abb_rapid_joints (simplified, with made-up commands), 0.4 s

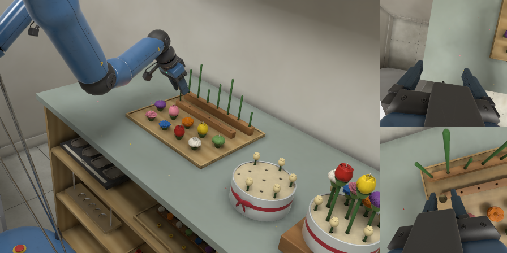R joints -19 24 74 -13 -71 26, 664 -62 84, 49 -5 -87, -9 -100 0, 34. L joints 4 -12 141 0 -105 -6, 400 238 193, 41 3 -91, -2 -100 -4, 94. Torso joints 705. Base. Camera -297 -1005 739, 63 58 -52, 71 -70 8
T_ROB_R: MoveAbsJ [-19.2,24.0,73.7,-12.8,-70.7,25.9], v10, fine, tool0;
T_ROB_R: g_MoveTo 34.3;
T_ROB_L: MoveAbsJ [3.9,-12.2,141.3,-0.2,-105.0,-5.6], v10, fine, tool0;
T_ROB_L: g_MoveTo 94.0;
Set_torso [704.6];
Set_base [0.0,0.0,0.0];

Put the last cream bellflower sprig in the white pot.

T_ROB_R: MoveAbsJ [-19.0,23.9,74.0,-12.5,-70.4,25.9], v10, fine, tool0;
T_ROB_R: g_MoveTo 0.3;
Set_base [-0.2,-0.1,0.0];
